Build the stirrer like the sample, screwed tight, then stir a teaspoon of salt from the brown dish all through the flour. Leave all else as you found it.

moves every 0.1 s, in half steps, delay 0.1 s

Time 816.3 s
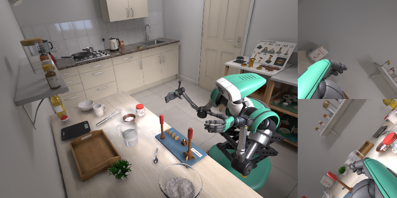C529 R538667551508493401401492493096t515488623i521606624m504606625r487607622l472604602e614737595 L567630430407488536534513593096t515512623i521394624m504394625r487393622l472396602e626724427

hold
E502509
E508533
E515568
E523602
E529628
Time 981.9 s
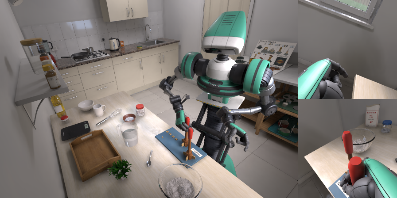C529 R554671456563573473454506412000t515547622i523552625m505548624r490540562l479540556e525647576 L607674417463558427411500545038t515490624i515417625m506457574r490460566l479461560e682658486

R500492500t506534478r500500497l500500498
R500484500i496479489l500500498
R495468496t504528483i495483491m499486491r500501497l500501498
R488454487500498500500t504529483m498485491l500501498
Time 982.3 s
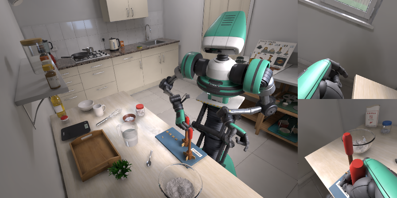C529 R554669456563573473454506412000t516548622i524551625m506548624r490540559l479540553e524647575 L607674417463558427411500545038t515490624i515417625m506457574r490460566l479461560e682658486

R472442471500496500500t505531481i494482491m498484490l500501498
R456440453500496500500t505533479i494481491m498483489r499501498
R442440441500494500500l500501499
R436440433497494500500i493481490r500501499
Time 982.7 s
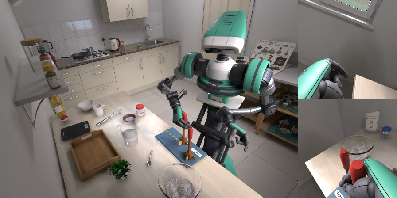C529 R548658450563573474456506410000t516549622i524550625m506547624r490541557l478541551e520647568 L607673417463558427411500545038t515490624i515417625m506457574r490460566l479461560e682658486

R431438429497494500500i494479489r500502499
R431440429498494501500
R435442428500496500500
R443448425499500498500
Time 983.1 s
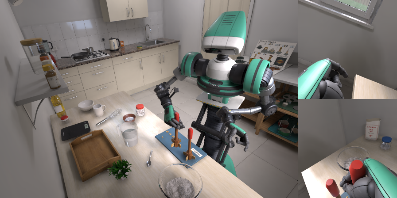C529 R534646436565573477461506408000t516549622i524550625m506547624r490543556l478542551e513645550 L607674417463558427411500545038t515490624i515417625m506457574r490460566l479461560e682658486

R460460415497510500500
R476474406498520501500
R493488399498530501500i494480489m498483488
R502494394498536501500
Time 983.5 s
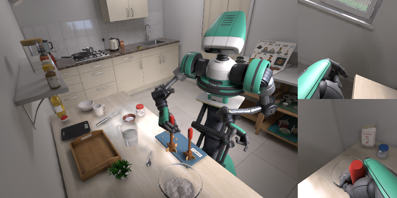C529 R527639418564572472455506411000t516549622i524550625m506547624r490543556l478542551e510641533 L607674417463558427411500545038t515490624i515417625m506457574r490460566l479461560e682658486

R507496391498538501500
R509496390497540500500i494481490
R509498390497540500500
R510498391497540502500e527468418
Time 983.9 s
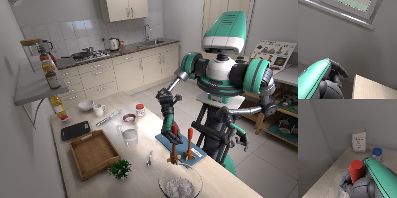C529 R528638396555572457434506425000t515549622i524549625m506547624r490543556l478542551e515639515 L607674417463558427411500545038t515490624i515417625m506457574r490460566l479461560e682658486

R507502398497536502500e526460424
R506510409497532502500e534468431
R503530433497524500500e538488450
R502548459498518501500
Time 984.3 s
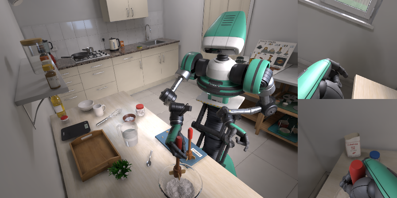C529 R529639376544572446419505441000t515549622i524549625m506547624r490543556l478542551e521633500 L607674417463558427411500545038t515490624i515417625m506457574r490460566l479461560e682658486

R500562483
R501566494
R498558501
R501538502
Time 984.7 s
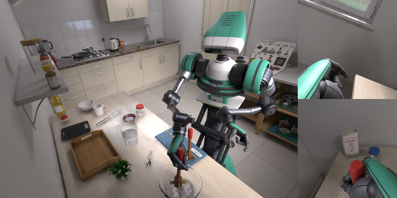C529 R530651372540572443416505446000t515549622i524549625m506547624r490543556l478542551e526635497 L607674417463558427411500545038t515490624i515417625m506457574r490460566l479461560e682658486

R501518502
hold
hold
hold
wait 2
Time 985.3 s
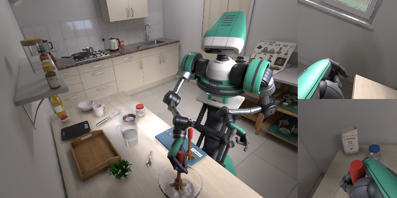C529 R530655372540572443416504446000t515549622i524549625m506547624r490543556l478542551e527637498 L607674417463558427411500545038t515490624i515417625m506457574r490460566l479461560e682658486

R498498501
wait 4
R501518494506490495500
R499536491510478490500
R487540499509474491500
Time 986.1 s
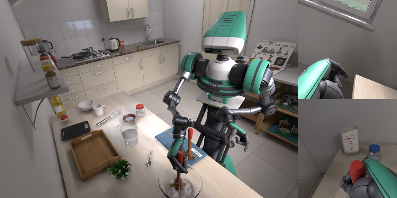C529 R530656372542572445417506444000t515549622i524549625m506547624r490543556l478542551e527636497 L607674417463558427411500545038t515490624i515417625m506457574r490460566l479461560e682658486

R479532515503476498500
R486526538500478500500
R505520548500480500500
R532514536500484500500e486520532
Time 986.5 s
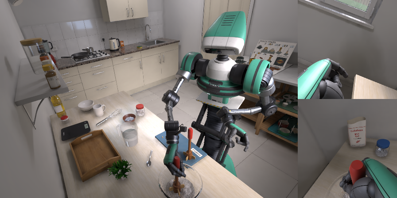C529 R527663374553572456428511431000t515549622i524549625m506547624r490543556l478542551e525636499 L607674417463558427411500545038t515490624i515417625m506457574r490460566l479461560e682658486

R551508512500490500500t504532480e500510510
R551506482502494499500
R539504459
R510504446500502500500
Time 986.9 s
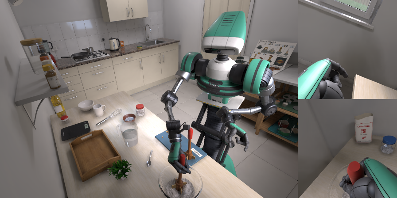C529 R535666378557572460434511426000t515549622i524549625m506547624r490543556l478542551e525639501 L607673417463558427411500545038t515490624i515417625m506457574r490460566l479461560e682658486

R484504447500506500500e521460450
R457502465500512500500e504460468
R443500487500514500500e490474490
R445502516498518501500t504529482i494482491m498484490e478504521
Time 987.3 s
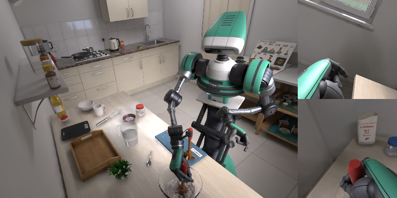C529 R534667368556572459432512428000t515549622i524549625m506547624r490543555l478542551e529631492 L607674417463558427411500545038t515490624i515417625m506457574r490460566l479461560e682658486

R458504538498522501500t502523487i495486493m499487492e470526544
R489504553498522501500t503527485i495484492m498485491
R518504551500522500500t503531481i493483491m498483489
R542504531500522500500t504532479m498482488
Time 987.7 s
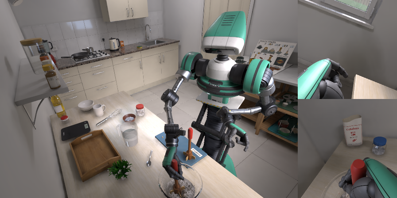C529 R525667374549572451422511438000t516549622i526547624m506547624r490543556l478542551e524635499 L607673417463558427411500545038t515490624i515417625m506457574r490460566l479461560e682658486

R554504505500520500500i494482490
R549504479500516500500
R535504460502514499500t504531480
R507502448502510499500
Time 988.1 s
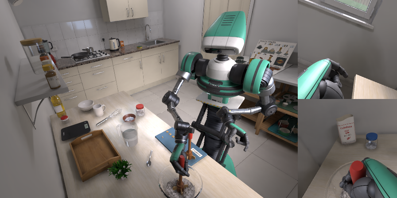C529 R534668376542572444414511449000t515550622i524548624m506547624r490543555l478542551e527641501 L607674417463558427411500545038t515490624i515417625m506457574r490460566l479461560e682658486

R483502450500506500500e515458452
R462500468e492458471
R450500492498498501500e478472494
R454500519500492500500
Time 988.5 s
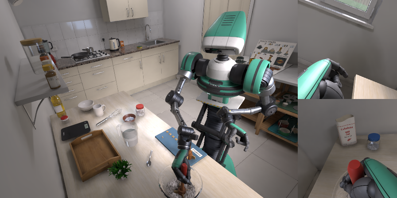C529 R532669367539572443412511454000t515550622i524548624m506547624r490543555l478542551e531634492 L607674417463558427411500545038t515490624i515417625m506457574r490460566l479461560e682658486

R467500539500488500500
R495502548500484500500
R517502547500482500500
R537502530500478500500t503528483i495484492m498484490
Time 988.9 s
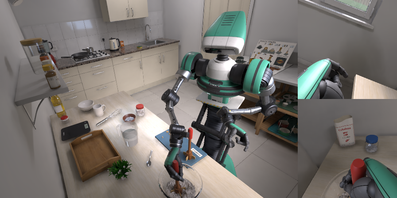C529 R526669373543572446416511447000t515550622i524548624m506547624r490543556l478542551e524635499 L607674417463558427411500545038t515490624i515417625m506457574r490460566l479461560e682658486

R545504511500478500500t503529482i495483491m498483489
R542502487500476500500t504531480m498482488
R530502470500476500500i494482490
R507500462502478499500
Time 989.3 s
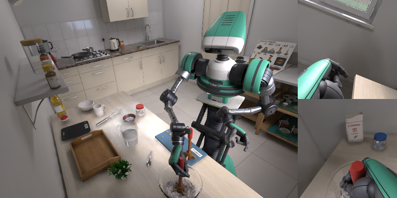C529 R534670376551572453424511435000t515550622i523549625m506547624r490543556l478542551e523637501 L607674417463558427411500545038t515490624i515417625m506457574r490460566l479461560e682658486

R490502465502480499500
R471498477499484498500i494483491
R461498494497488500500
R462498516497492500500
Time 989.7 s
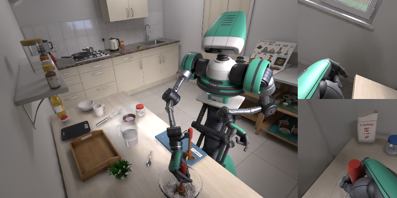C529 R534670370557572461435512425000t516550622i524548624m506547624r490543555l478542551e526630493 L607674417463558427411500545038t515490624i515417625m506457574r490460566l479461560e682658486

R474500532500494500500t502528483i494485492m498484489
R494502539500498500500t501521488i496488494m499487492
R513500538500502500500t501523486i495487493m499486491e471520541
R530502525500506500500t501523487i494489495
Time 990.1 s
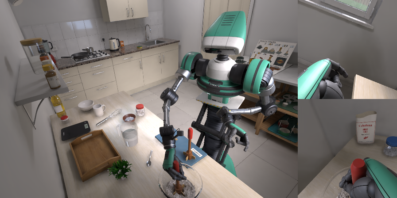C529 R528670375559572463438511422000t516551622i525547624m506547624r490543555l478542551e523632498 L607674417463558427411500545038t515490624i515417625m506457574r490460566l479461560e682658486

R538500507500510500500t499515493i495494498m499491495r500500499l500500499
R535502484500514500500t499509496i498493497m500493496
R526502468502518499500t500512494i498488494m500491495
R509500459500522500500t498516491i495485493m498490494r500500501l501500500
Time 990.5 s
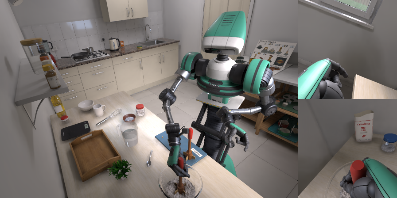C529 R534670377556572459433511427000t517551622i525551626m507546624r490543555l478542550e521635501 L607673417463558427411500545038t515490624i515417625m506457574r490460566l479461560e682658486

R492500459500522500500t499521488m498488492
R488500474500514500500t501523487m500487492
R493498488t501525484i494485492m499486490l500500501
Rt502528482i493483491m498484490
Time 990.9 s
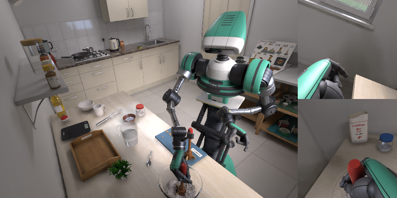C529 R534670369550572453424511436000t516552621i525548625m506545623r490543555l478542550e527633494 L607674417463558427411500545038t515490624i515417625m506457574r490460566l479461560e682658486

Rt502527483m499488492
Rt503526483
hold
hold
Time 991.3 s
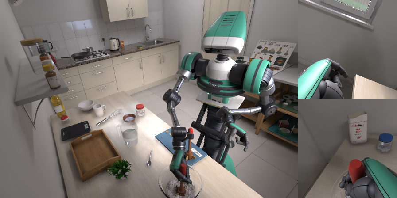C529 R534670369550572453424511437000t515553620i524547624m505539620r490543555l478542551e527633494 L607674417463558427411500545038t515490624i515417625m506457574r490460566l479461560e682658486

R499502498
hold
hold
R502500499
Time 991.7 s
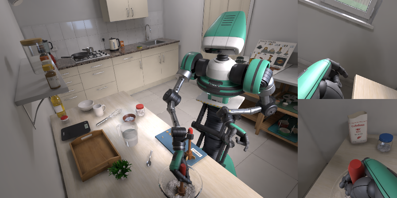C529 R534670369550572453424511437000t515553620i524547624m505539619r490543555l478542551e527632494 L607673417463558427411500545038t515490624i515417625m506457574r490460566l479461560e682658486

hold
hold
R480498497497510500500t503525484i494484491
R463494497497518500500
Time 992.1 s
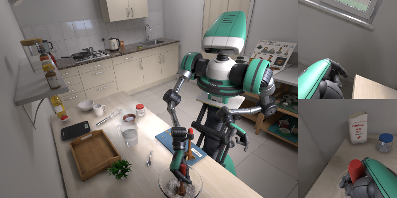C529 R534670369550572453424511437000t515554620i524547624m505539619r490543555l478542551e527632494 L607674417463558427411500545038t515490624i515417625m506457574r490460566l479461560e682658486

R458494511500522500500
R466494528500520500500i494483491
R488496541500516500500
R510496545498514501500e478524541
